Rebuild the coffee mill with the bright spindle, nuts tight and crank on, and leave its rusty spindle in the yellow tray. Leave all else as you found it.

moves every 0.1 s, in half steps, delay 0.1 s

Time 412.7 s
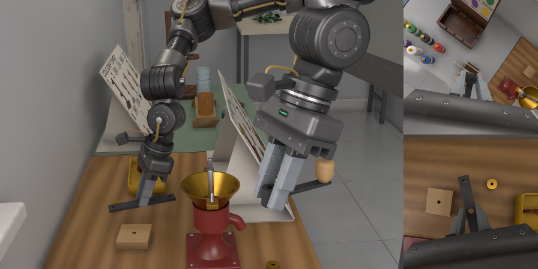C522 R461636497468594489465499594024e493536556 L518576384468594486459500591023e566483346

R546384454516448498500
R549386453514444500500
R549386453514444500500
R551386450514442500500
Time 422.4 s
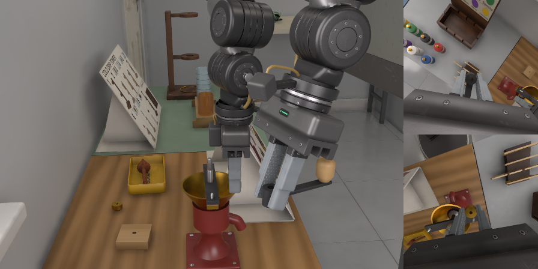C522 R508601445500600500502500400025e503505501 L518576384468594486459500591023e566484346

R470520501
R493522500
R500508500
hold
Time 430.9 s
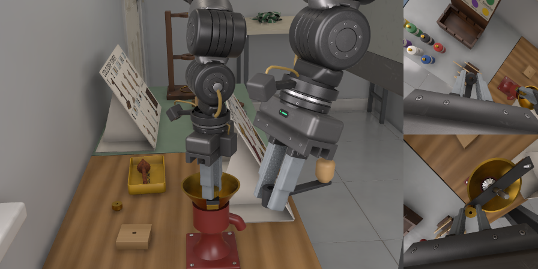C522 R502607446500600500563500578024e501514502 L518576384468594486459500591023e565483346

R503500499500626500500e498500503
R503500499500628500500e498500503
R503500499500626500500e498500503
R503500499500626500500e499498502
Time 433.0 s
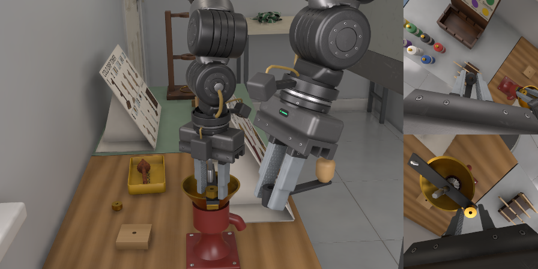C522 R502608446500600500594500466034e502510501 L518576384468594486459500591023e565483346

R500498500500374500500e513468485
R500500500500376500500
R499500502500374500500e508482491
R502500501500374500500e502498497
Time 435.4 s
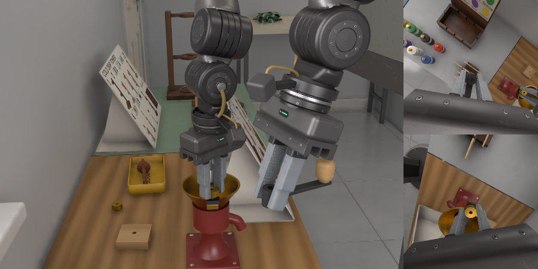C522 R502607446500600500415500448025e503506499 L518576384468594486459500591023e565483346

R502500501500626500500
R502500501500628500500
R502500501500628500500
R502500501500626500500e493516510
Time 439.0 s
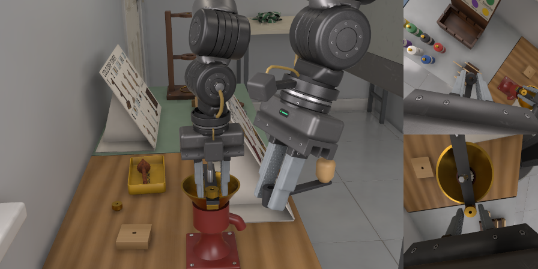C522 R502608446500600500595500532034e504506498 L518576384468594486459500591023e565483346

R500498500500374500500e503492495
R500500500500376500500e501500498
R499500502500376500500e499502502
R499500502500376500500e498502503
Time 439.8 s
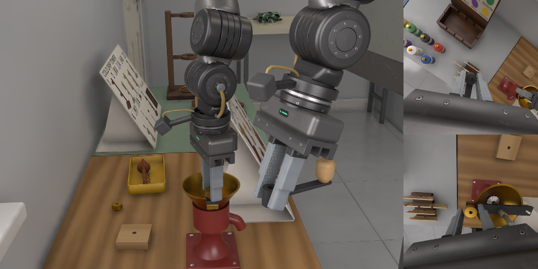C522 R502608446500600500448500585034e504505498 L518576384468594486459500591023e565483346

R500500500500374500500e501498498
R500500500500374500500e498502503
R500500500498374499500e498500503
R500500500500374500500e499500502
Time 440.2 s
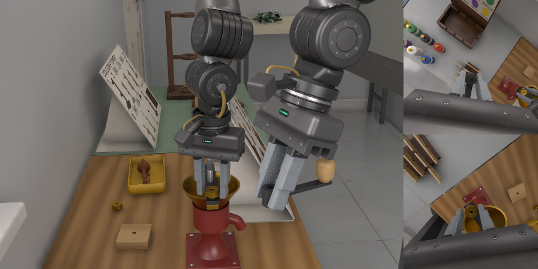C522 R502608446500600500401500513034e505504498 L518576384468594486459500591023e565483346

R500498500500374500500e499502502
R502500501500382500466
R499500502500424500500
R500498500500470500500
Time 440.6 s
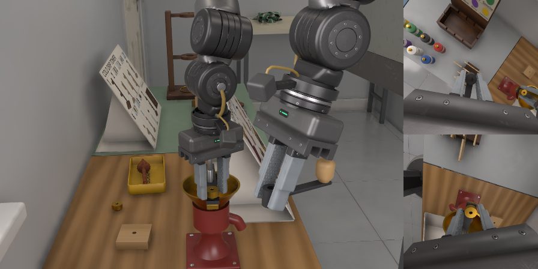C522 R502608446500600500424500435031e505503497 L518576384468594486459500591023e565483346

hold
R502498501500508500500
R502498501500550500500
R502498501500596500500
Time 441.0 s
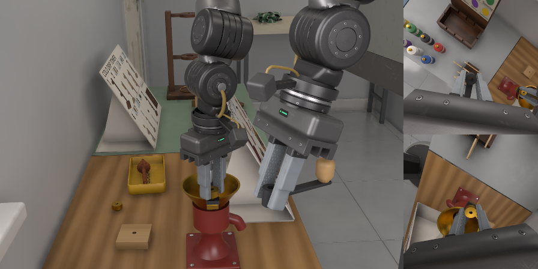C522 R502608446500600500425500434025e505503498 L518576384468594486459500591023e565483346

R502498501500622500500
R502498501500624500500
R502498501500626500500
R502498501500628500500
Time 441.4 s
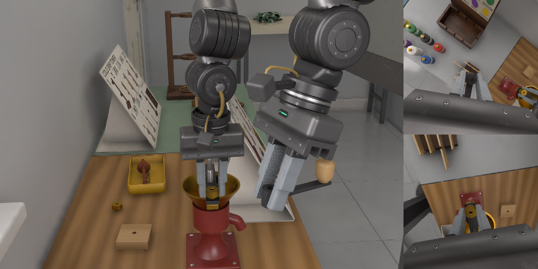C522 R502608446500600500401500512025e502511500 L518576384468594486459500591023e565483346

R502498501500626500500
R502498501498626499500e496516507
R502498501500624500500e499500502
R502500501500626500500e499500502
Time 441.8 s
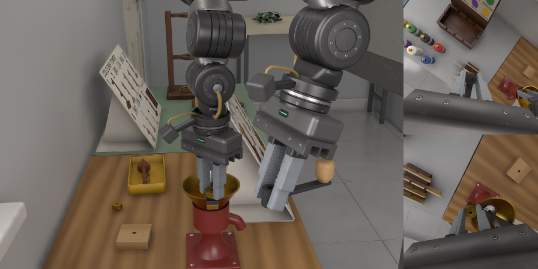C522 R502608446500600500447500585025e501514501 L518576384468594486459500591023e565483346

R502500501500626500500e499500502
R502500501500626500500e499502502
R502500501500626500500e500500500
R502500501500626500500e499502502
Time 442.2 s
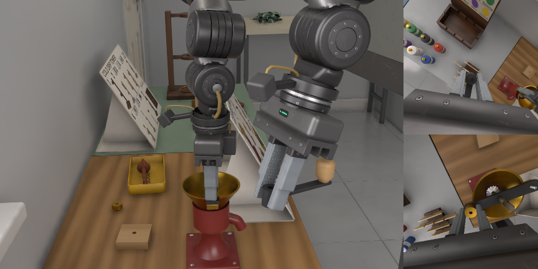C522 R502608446500600500534500594025e501515502 L518576384468594486459500591023e565483346

R502500501500624500500e499500502
R502498501500626500500e500498500
R502500501500626500500e500500500
R502500501500626500500e500500500
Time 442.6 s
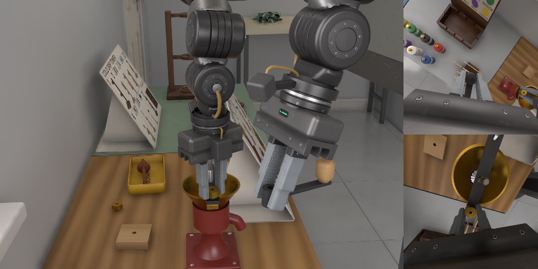C522 R502608446500600500595500532025e501515502 L518576384468594486459500591023e565483346

R502500501500624500500e500496500
R502500501500626500500e500500500
R502500501500626500500
R502498501500620500500
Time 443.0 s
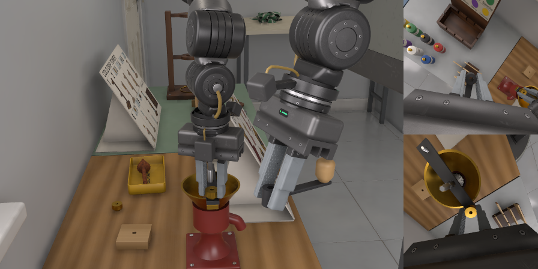C522 R502608446500600500585500447025e501516502 L518576384468594486459500591023e565483346

R502498501500576500500
R502498501500532500500
hold
hold
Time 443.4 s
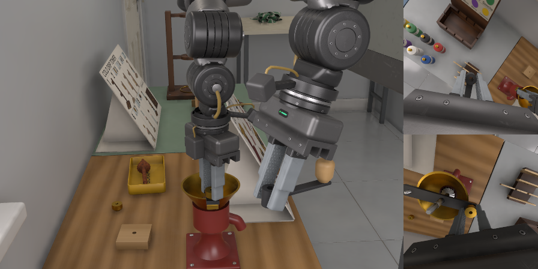C522 R502608446500600500552500415025e500519503 L518576384468594486459500591023e565483346

hold
R502498501500500500510
R502498501500500500509
hold
R500500500
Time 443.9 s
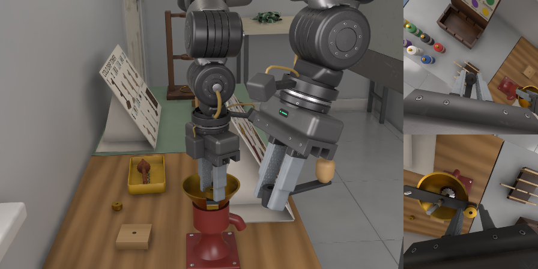C522 R502608446500600500552500415034e500519503 L518576384468594486459500591023e565483346

R500500500500472500500e502484497
R500500500500424500500
R500498500500390500500
R500498500500378500500
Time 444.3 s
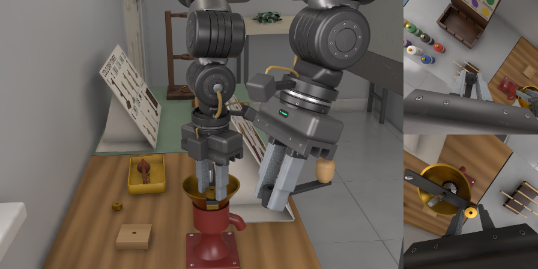C522 R502608446500600500584500446034e501515502 L518576384468594486459500591023e565483346

R500500500500376500500e508464491
R500500500500374500500
R500500500500372500500
R500498500500372500500
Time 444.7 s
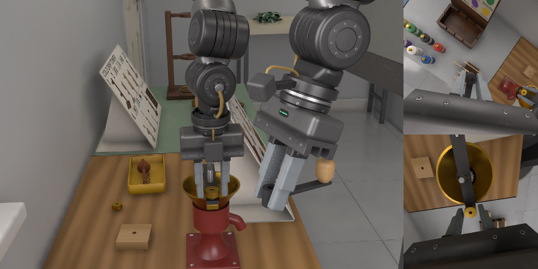C522 R502608446500600500595500532034e503508500 L518576384468594486459500591023e565483346

R499498502500374500500
R502500501500376500500e508480491
R500500500500376500500e502494497
R500500500500374500500e500500500
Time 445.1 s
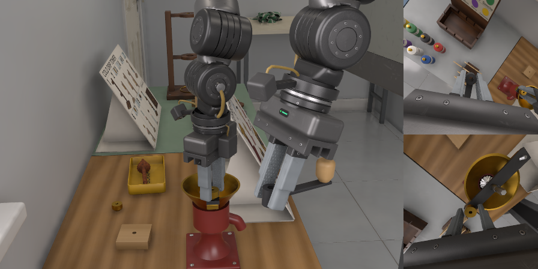C522 R502608446500600500535500594034e504504498 L518576384468594486459500591023e565483346

R500500500500374500500e500500500
R500500500500374500500e499500502
R500498500500374500500e498500503
R500500500500374500500
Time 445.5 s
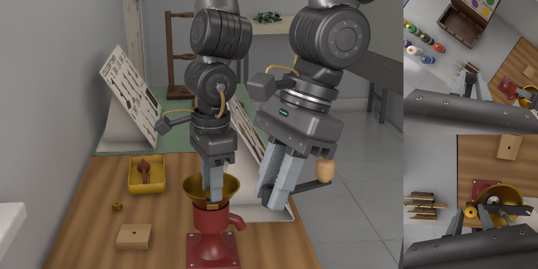C522 R502608446500600500447500585034e504505498 L518576384468594486459500591023e565483346

R502500501500376500500e501500498
R502500501500376500500e499502502
R499500502498374499500e498502503
R499500502500372500500e499500502
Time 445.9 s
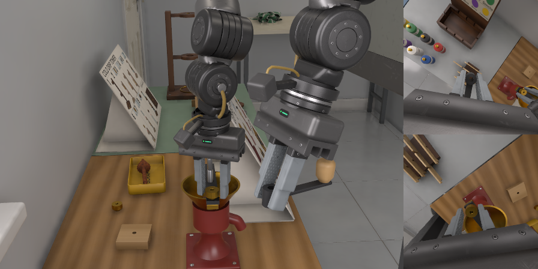C522 R502608446500600500401500513034e505504498 L518576384468594486459500591023e565483346

R499498502500374500500e499502502
R500500500500374500500e500500500
R500500500500402500466
R500500500500448500500e500500500
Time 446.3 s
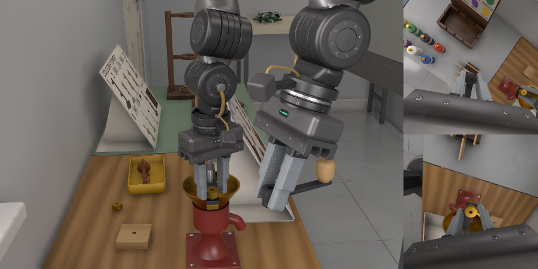C522 R502608446500600500424500435034e505504498 L518576384468594486459500591023e565483346

hold
hold
R502498501500528500500
R502500501500574500500
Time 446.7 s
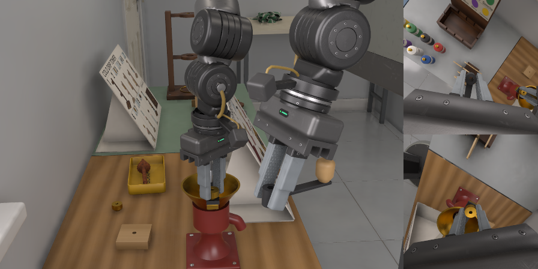C522 R502608446500600500424500435024e504505498 L518576384468594486459500591023e565483346

R502500501498612499500
R502500501498624499500
R502500501500626500500
R502500501500626500500
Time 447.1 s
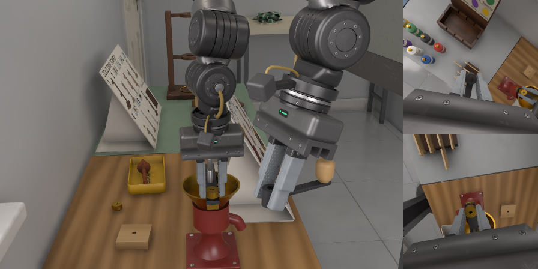C522 R502608446500600500401500513024e502511501 L518576384468594486459500591023e565483346

R502500501500624500500
R502500501500626500500e498512503
R502500501500626500500e501496498
R502500501500626500500e500498500
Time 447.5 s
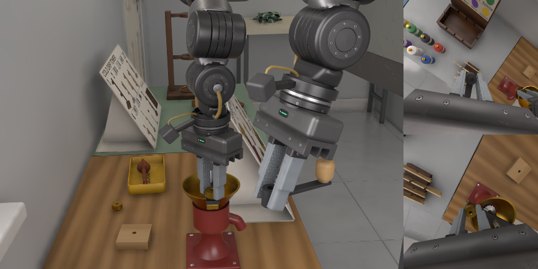C522 R502608446500600500447500585024e501515502 L518576384468594486459500591023e565483346

R502500501500626500500e500498500
R502500501500624500500e499502502
R502500501500626500500e500500500
R502500501500626500500e500502500
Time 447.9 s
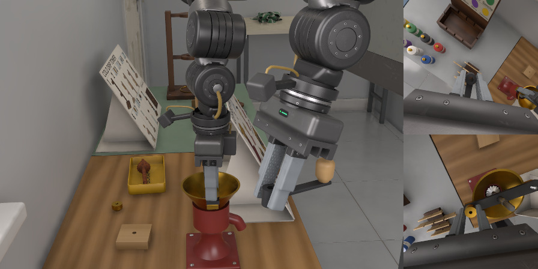C522 R502608446500600500534500594024e501515502 L518576384468594486459500591023e565483346

R502500501500626500500e499502502
R502500501500626500500e499502502
R502500501500628500500e500502500
R502500501500626500500e501498498
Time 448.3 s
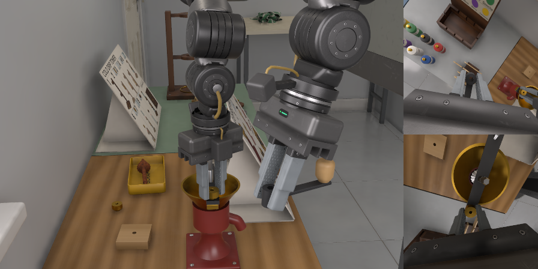C522 R502608446500600500595500532024e501515502 L518576384468594486459500591023e565483346

R502500501500624500500e500502500
R502500501500626500500e499502502
R502500501500626500500
R502500501500626500500e499506502
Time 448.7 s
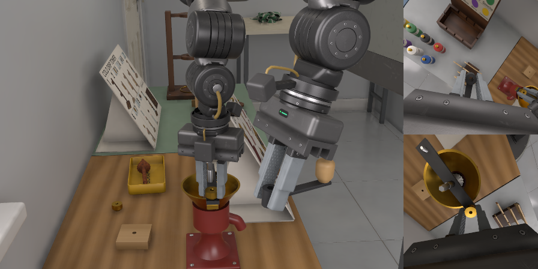C522 R502608446500600500585500447024e501516502 L518576384468594486459500591023e565483346

R502500501500600500500
R502500501500550500500
Re500496500
hold
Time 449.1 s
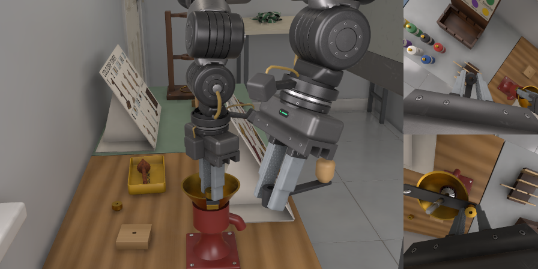C522 R502608446500600500553500415024e501516502 L518576384468594486459500591023e565483346

hold
R502500501500500500510
hold
hold
hold
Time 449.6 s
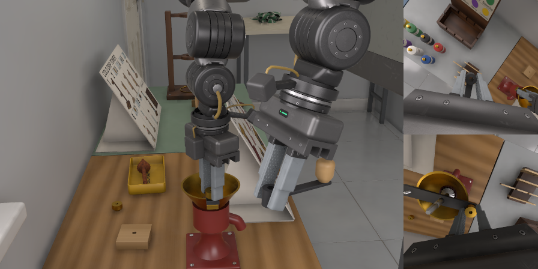C522 R502608446500600500553500415034e501516502 L518576384468594486459500591023e565483346

R500498500500492500500
R500498500500450500500
R500498500500406500500
R500500500500380500500e509470487
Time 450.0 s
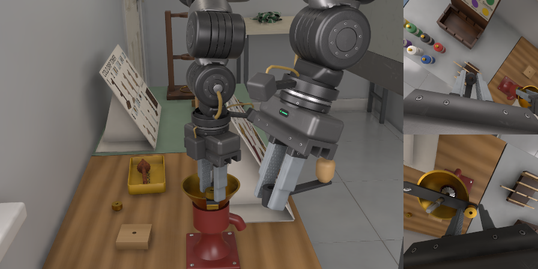C522 R502608446500600500571500429034e501514502 L518576384468594486459500591023e565483346

R500500500500376500500
R500498500500374500500
R502500501500372500500e512464489
R500498500500374500500
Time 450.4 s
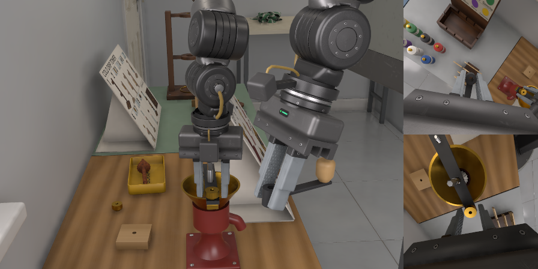C522 R502608446500600500599500510034e503507499 L518576384468594486459500591023e565483346

R500498500500376500500e507484493
R500498500500374500500
R499502502500384500466e501498498
R499500502500422500500
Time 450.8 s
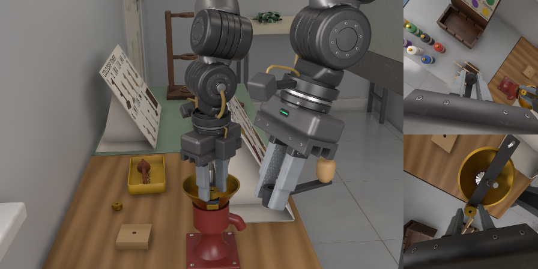C522 R502608446500600500555500584034e505504498 L518576384468594486459500591023e565483346

hold
hold
R500498500500506500500
R500498500500540500500
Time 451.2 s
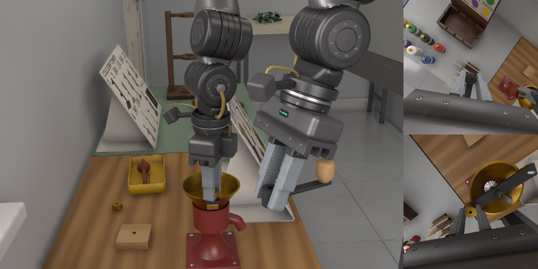C522 R502608446500600500534500594024e505504498 L518576384468594486459500591023e565483346

R500498500500580500500
R500498500499600502500
R502498501499606502500
R502500501500606500500e493526507
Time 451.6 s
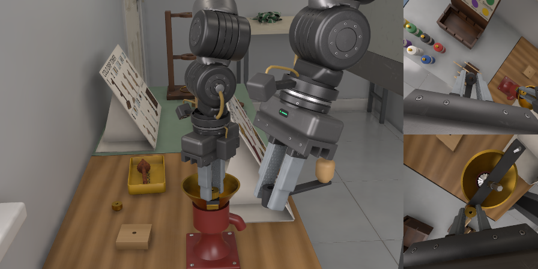C522 R502608446500600500577500563025e502510500 L518576384468594486459500591023e565483346

R502500501500608500500
R502500501500606500500
R502500501500604500500e493522510
R502500501498604499500e497508505
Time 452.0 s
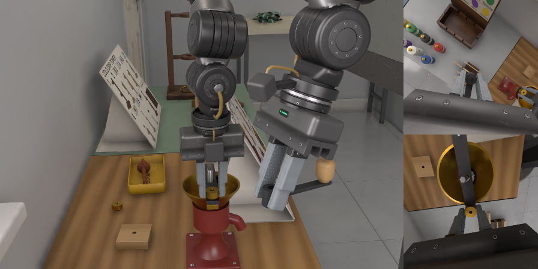C522 R502608446500600500600500494026e501515502 L518576384468594486459500591023e565483346

R502500501500600500500
R501500498500562500500e499500502
R500500500500526500500
hold
